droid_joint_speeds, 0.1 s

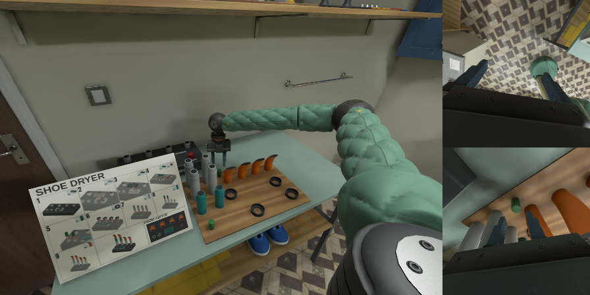R joints 88 64 -102 95 -82 82 -121, 742 -474 88, -17 10 -98, -49 -87 0, 40. L joints 20 116 -7 102 118 -97 8, 527 693 539, 0 0 -100, 0 -100 0, 110. Torso joints 684. Base. Head -35 33. Camera 132 -51 664, 68 -49 -54, -58 -81 0

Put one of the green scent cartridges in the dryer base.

[-0.14, -0.05, -0.05, -0.09, -0.02, -0.14, -0.05, 0.63, 0.02, -0.02, -0.04, 0.03, -0.03, 0.03, 0.01, 0.00, 0.028, 0.000, 0.000, 0.00, 0.00, 0.00]
